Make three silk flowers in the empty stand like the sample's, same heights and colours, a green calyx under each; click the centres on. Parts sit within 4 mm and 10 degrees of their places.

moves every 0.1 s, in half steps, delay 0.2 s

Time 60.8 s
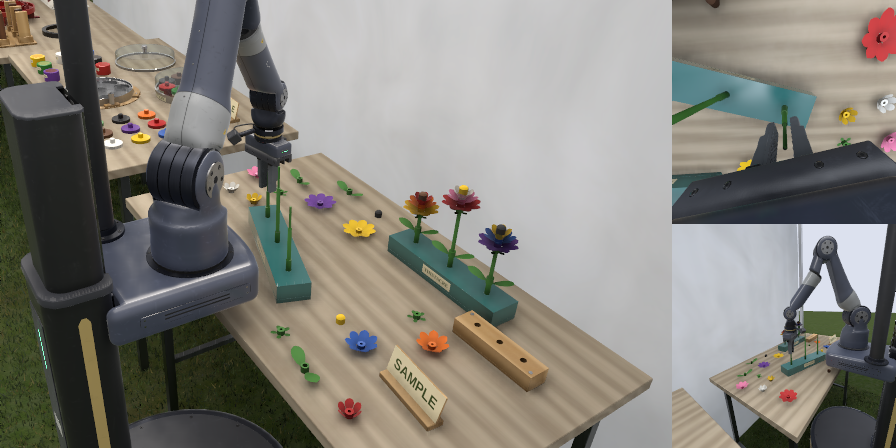C530 R473680605500600500427500568020e455551557

R510478542495530505500
R517508567493544509500
R519528583492556511500
R518538587494562513500
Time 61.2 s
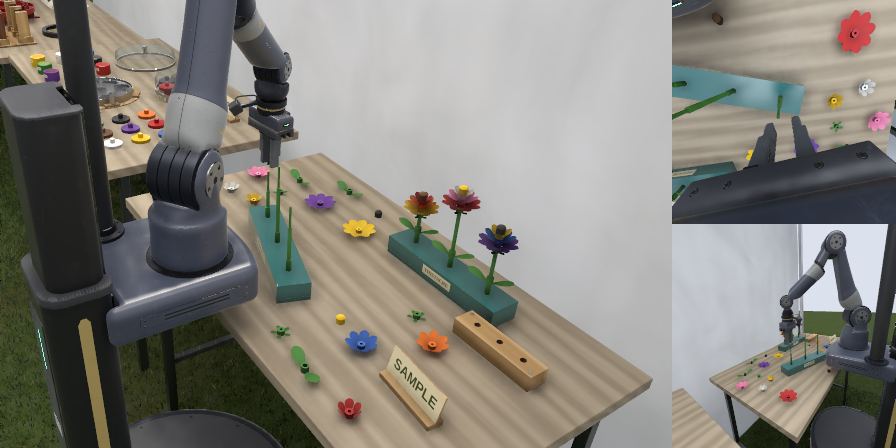C530 R475671612497600498440500580024e456553559

R517540583496564514500
R517540581496566516500
R515540581498566516500
R516538577502564514500
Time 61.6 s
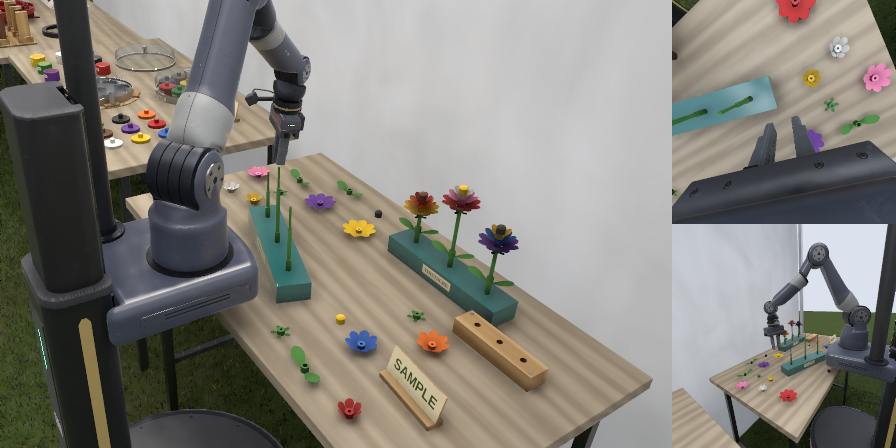C530 R479679630486599497482500598024e464565576

R516538579504566515500
R517538583506566515500
R519540585508566513500
R521540586509564511500
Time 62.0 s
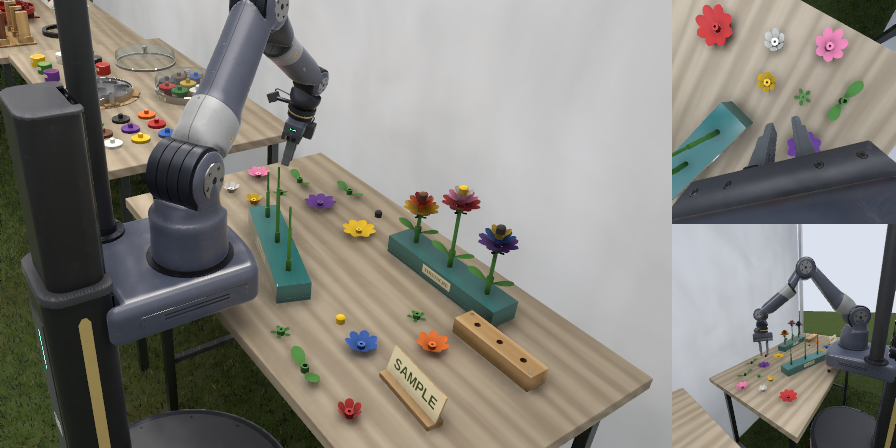C530 R483688648475597507531501595024e471577586

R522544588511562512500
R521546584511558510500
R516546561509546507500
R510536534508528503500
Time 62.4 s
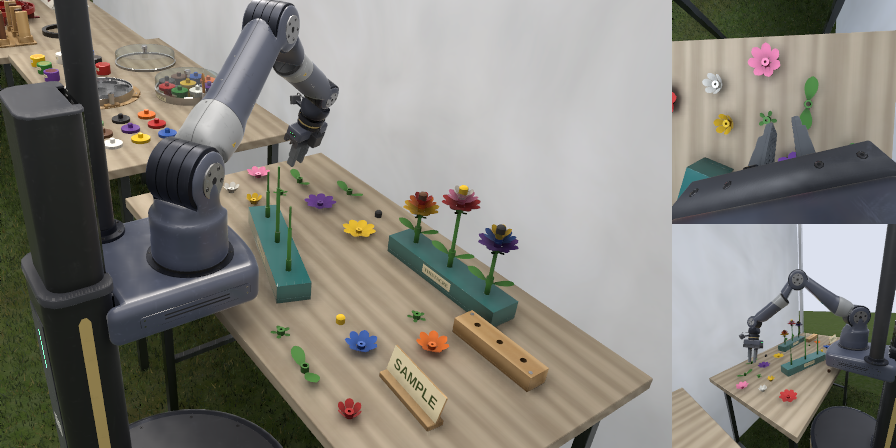C530 R488697667474593525571500571024e475590594

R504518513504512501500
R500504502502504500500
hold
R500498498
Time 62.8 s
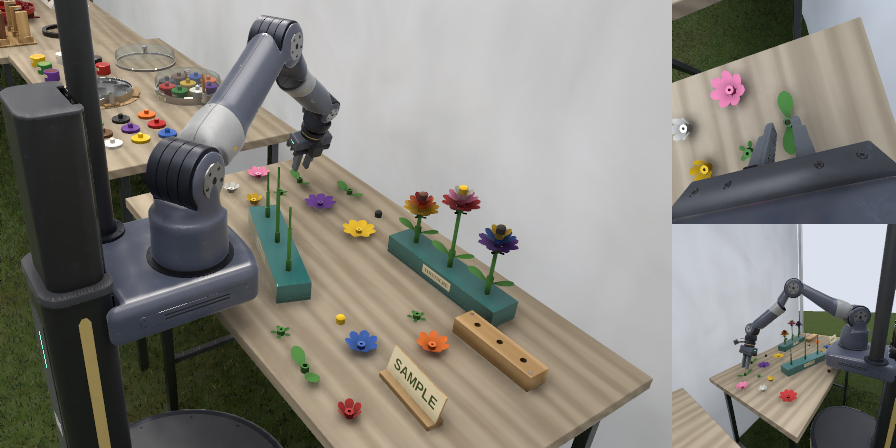C530 R490704674477592532582500557024e476595596

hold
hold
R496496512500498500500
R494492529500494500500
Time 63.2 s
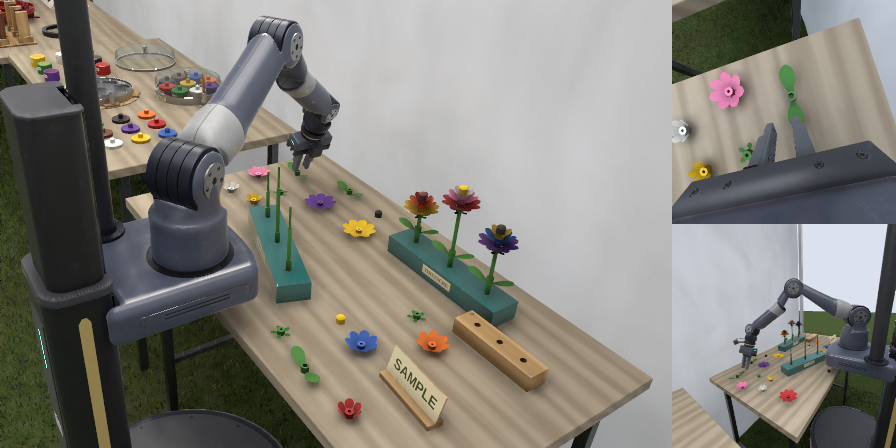C530 R490704674477592533582500557024e476595596

R492490541500492498500
R492490543500492498500
R491498533500492500500
R495506522
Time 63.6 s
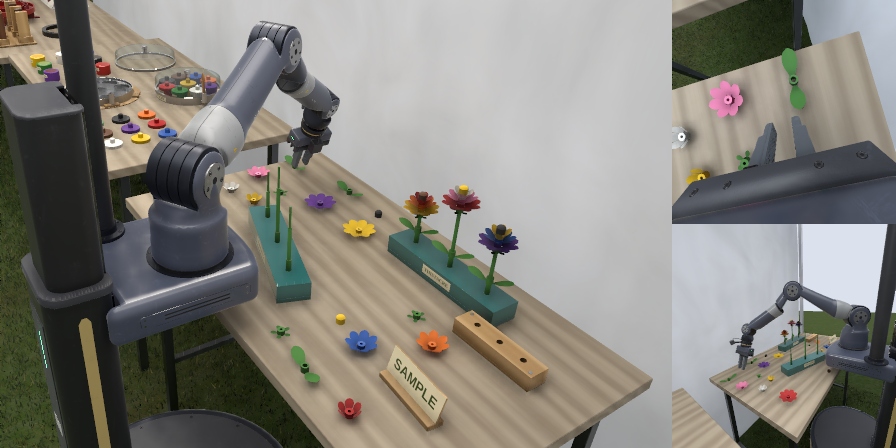C530 R489703681477592532580500560024e475601599

R499504510502498500500
hold
hold
hold
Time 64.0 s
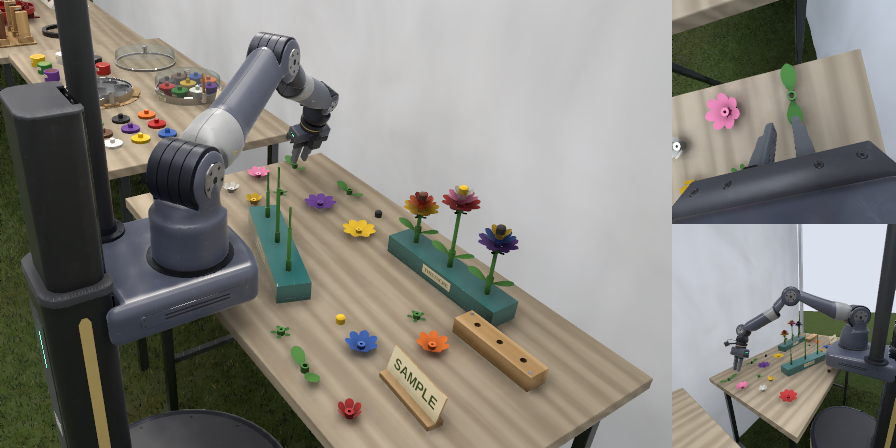C530 R489704685475592531578500563024e475604601

hold
hold
hold
R498496498
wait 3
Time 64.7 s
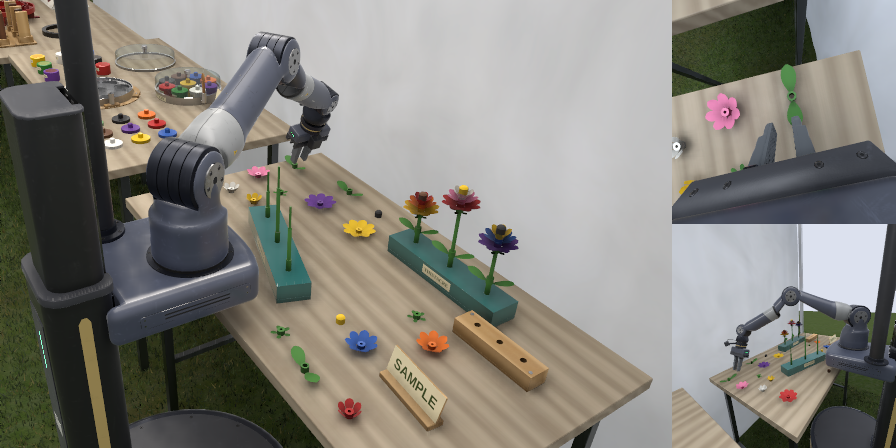C530 R488704685475592531578500563024e475604601

R496496512
R492494529500498500500
R488492543500496500500
R488492545500496502500
R491498535
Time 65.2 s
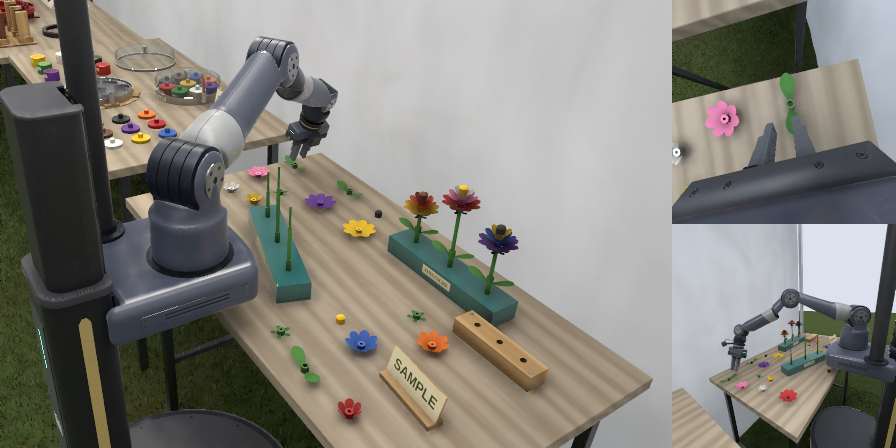C530 R487703691475592531577500564024e474610603

R493506521502498500500
R497506508
hold
hold
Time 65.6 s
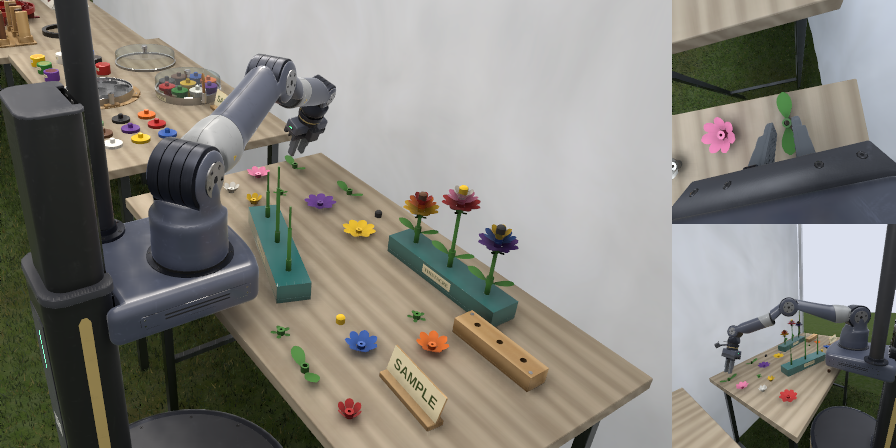C530 R486704697474592530576500565024e473618605

R498496498
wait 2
R500516498
R500534498
R500538498
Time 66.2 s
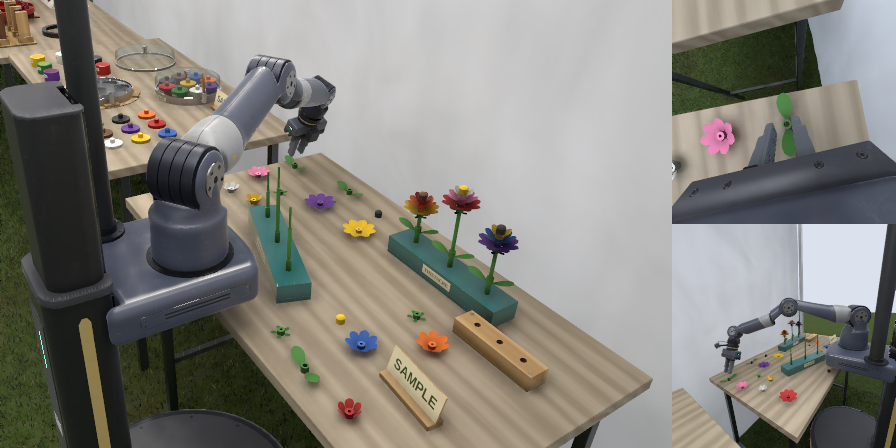C530 R486705697474592531576500565024e473619605

R500530498
R500522498
R500514498
R500506498
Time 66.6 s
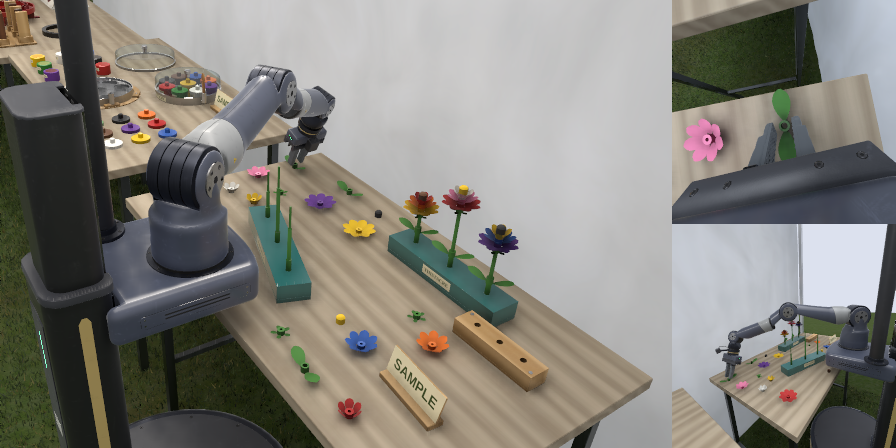C530 R486712697474592530576500565024e473625606

hold
hold
R500498498500500500496
hold
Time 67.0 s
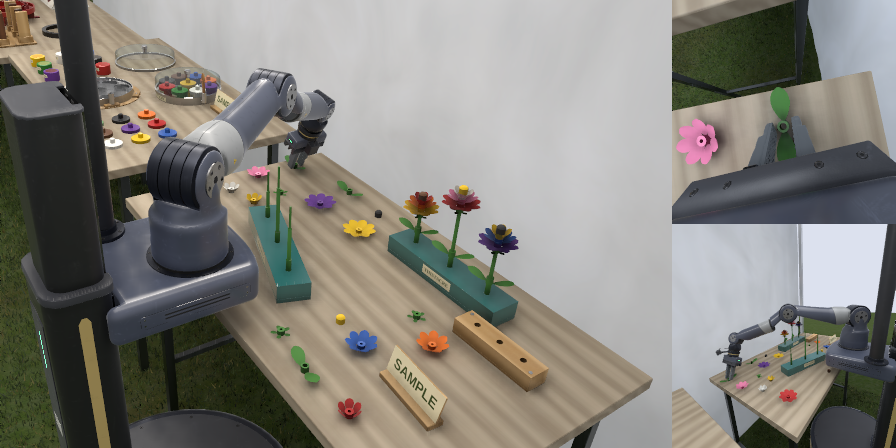C530 R486714697474592531576500565024e473626606

R501498496500500500496
hold
R498498498500500500496
hold
